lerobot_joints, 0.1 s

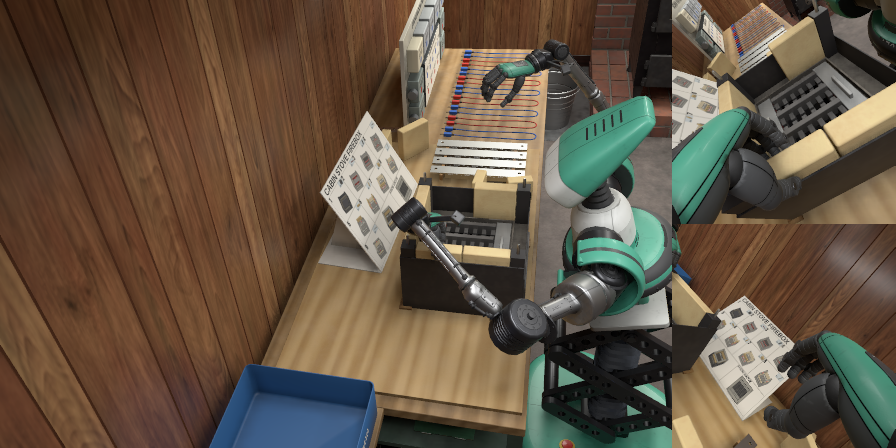R joints 136 109 -66 116 127 -72 -12, 371 -367 310, 47 31 -83, 70 44 56, 43, tips 15 18 124, 21 76 126, 4 76 125, -13 77 122, -28 79 109. L joints 125 56 -79 88 136 -98 -42, 461 193 211, -14 0 -99, 3 100 -1, 27, tips 15 -25 125, 21 -67 126, 4 -67 125, -13 -66 122, -28 -66 109. Torso joints 148. Base. Camera 257 1455 1360, 27 -73 -63, -96 -25 -11
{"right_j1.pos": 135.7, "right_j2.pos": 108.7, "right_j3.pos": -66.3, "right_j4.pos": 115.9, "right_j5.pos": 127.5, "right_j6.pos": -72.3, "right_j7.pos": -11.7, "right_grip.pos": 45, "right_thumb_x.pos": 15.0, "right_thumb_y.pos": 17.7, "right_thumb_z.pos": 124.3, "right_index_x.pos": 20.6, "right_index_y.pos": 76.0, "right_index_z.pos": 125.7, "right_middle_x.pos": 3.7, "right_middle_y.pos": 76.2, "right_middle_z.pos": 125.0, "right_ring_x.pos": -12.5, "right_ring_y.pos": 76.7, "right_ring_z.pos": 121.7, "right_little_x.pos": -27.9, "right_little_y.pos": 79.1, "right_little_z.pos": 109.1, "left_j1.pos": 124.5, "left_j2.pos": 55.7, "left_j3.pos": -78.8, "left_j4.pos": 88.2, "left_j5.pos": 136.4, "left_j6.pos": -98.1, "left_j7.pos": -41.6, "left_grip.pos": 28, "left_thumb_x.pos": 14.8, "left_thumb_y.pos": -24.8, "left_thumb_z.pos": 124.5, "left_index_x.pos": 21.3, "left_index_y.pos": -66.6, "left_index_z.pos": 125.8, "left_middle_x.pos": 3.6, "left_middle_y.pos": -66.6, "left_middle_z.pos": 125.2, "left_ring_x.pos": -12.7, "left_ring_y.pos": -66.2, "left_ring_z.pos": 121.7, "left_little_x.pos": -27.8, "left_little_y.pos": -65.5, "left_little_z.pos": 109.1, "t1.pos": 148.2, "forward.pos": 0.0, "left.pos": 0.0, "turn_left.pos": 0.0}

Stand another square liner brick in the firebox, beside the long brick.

{"right_j1.pos": 132.1, "right_j2.pos": 107.4, "right_j3.pos": -65.8, "right_j4.pos": 115.8, "right_j5.pos": 119.9, "right_j6.pos": -70.6, "right_j7.pos": -6.7, "right_grip.pos": 49, "right_thumb_x.pos": 15.1, "right_thumb_y.pos": 15.9, "right_thumb_z.pos": 124.3, "right_index_x.pos": 20.6, "right_index_y.pos": 77.5, "right_index_z.pos": 125.7, "right_middle_x.pos": 3.7, "right_middle_y.pos": 77.7, "right_middle_z.pos": 125.0, "right_ring_x.pos": -12.5, "right_ring_y.pos": 78.3, "right_ring_z.pos": 121.7, "right_little_x.pos": -27.9, "right_little_y.pos": 80.5, "right_little_z.pos": 109.0, "left_j1.pos": 125.6, "left_j2.pos": 54.7, "left_j3.pos": -77.9, "left_j4.pos": 86.4, "left_j5.pos": 136.9, "left_j6.pos": -99.6, "left_j7.pos": -40.7, "left_grip.pos": 28, "left_thumb_x.pos": 14.8, "left_thumb_y.pos": -23.8, "left_thumb_z.pos": 124.5, "left_index_x.pos": 21.4, "left_index_y.pos": -67.6, "left_index_z.pos": 125.8, "left_middle_x.pos": 3.7, "left_middle_y.pos": -67.6, "left_middle_z.pos": 125.2, "left_ring_x.pos": -12.7, "left_ring_y.pos": -67.2, "left_ring_z.pos": 121.7, "left_little_x.pos": -27.8, "left_little_y.pos": -67.0, "left_little_z.pos": 109.1, "t1.pos": 148.3, "forward.pos": 0.0, "left.pos": 0.0, "turn_left.pos": 0.0}
